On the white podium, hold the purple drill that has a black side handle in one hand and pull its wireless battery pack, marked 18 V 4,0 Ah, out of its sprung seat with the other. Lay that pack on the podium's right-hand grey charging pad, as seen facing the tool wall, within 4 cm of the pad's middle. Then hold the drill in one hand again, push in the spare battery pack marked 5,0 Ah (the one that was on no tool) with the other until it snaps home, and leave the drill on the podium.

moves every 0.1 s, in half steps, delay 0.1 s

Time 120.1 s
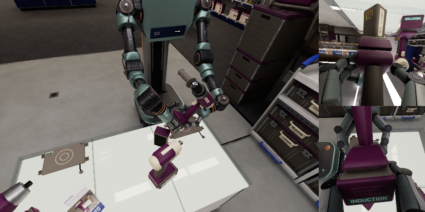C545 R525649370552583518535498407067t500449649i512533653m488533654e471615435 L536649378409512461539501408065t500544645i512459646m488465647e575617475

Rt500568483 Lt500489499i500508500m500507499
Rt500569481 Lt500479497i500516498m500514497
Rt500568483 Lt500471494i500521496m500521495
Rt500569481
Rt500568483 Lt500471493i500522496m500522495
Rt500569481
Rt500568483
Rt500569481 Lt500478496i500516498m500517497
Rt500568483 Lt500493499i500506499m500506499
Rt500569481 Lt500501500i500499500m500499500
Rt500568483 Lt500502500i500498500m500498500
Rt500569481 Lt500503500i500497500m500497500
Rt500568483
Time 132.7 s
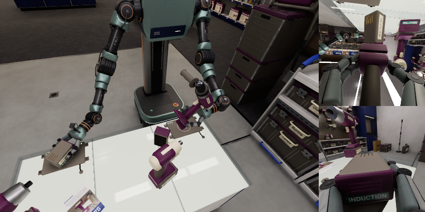C545 R385679347456505410410503544067t500447648i512530653m488531653e426626459 L539652380409512461539501408058t500540645i512465647m488465647e577617475

Rt500570483
Rt500571482
R499502503t500556490i500451374m500454371
Rt500538499i500425402m500426393
Rt500507503i500425448m500420439
Rt500489501i500459486m500449480
Rt500484499i500518501m500506501
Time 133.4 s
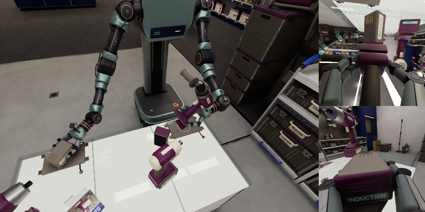C545 R385679347456505410410503544069t500435646i512521652m488521652e426626459 L539652380409512461539501408058t500540645i512465647m488465647e577617475

Rt500497502i500549498m500546498
Rt500502502i500556493m500555493
Rt500500501i500539493m500545492
Rt500499500i500519494
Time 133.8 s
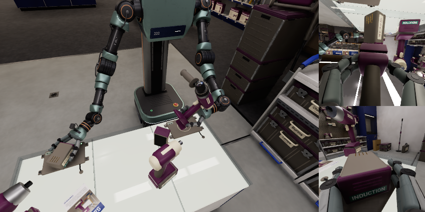C545 R385680347456507410410502544111t500426646i512556652m488552653e426626459 L539652380409512461539501408058t500540645i512465647m488465647e577617476

R501484508t500499499i500506498m500508497
R507464517t500498498
R513446527
R517432536t500499500
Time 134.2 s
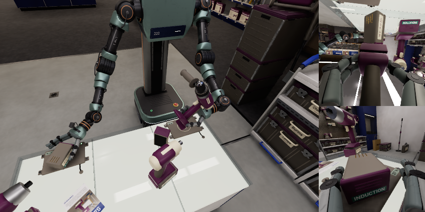C545 R385678348456507411410503544126t500425646i512574647m488574646e423626464 L539652379409512461539501408058t500540645i512465647m488465647e577617476

R520432539497502497500t500501501
R522454528490510485500
R520476518485516474500
R520488513484520470500
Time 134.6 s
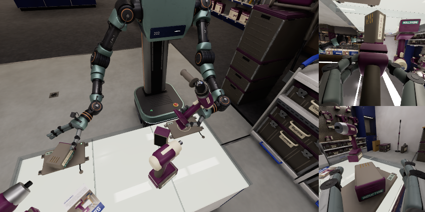C545 R389666355454507412412507547126t500424645i512574647m488574646e413624476 L539652380409512461539501408058t500540645i512465647m488465647e577617476

R521490515484522470500 L503494501
R523490515481522469500 L505494502504500494500
R527490513483520468500 L510496504505502491500
R530488512484520470500 L517498506506502489500
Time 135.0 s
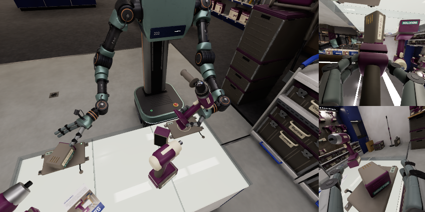C545 R394665358442509419426535557126t500425646i512574647m488574646e418627477 L540652380409513461539502408058t500540645i512465647m488465647e578617476

R534488510486520469500 L522496506506504487500
R535488508486520469500 L522496506506504487500
R539488506486520469500 L522496506506504487500
R541488505486520469500 L520498507507504484500
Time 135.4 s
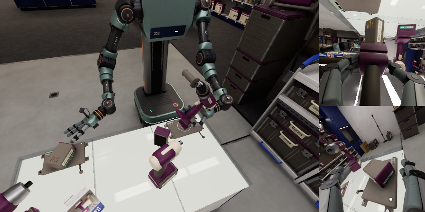C545 R399664359434515426442553562126t500425646i512574647m488574646e422630477 L543653381409519464537502407058t500540645i512465647m488465647e579617476

R541486505486522469500 L520496507507504484500
R543486505488520468500 L520496507507504486500
R546486501487520467500 L522496506506502489500
R546484501487520467500 L518496508504502490500
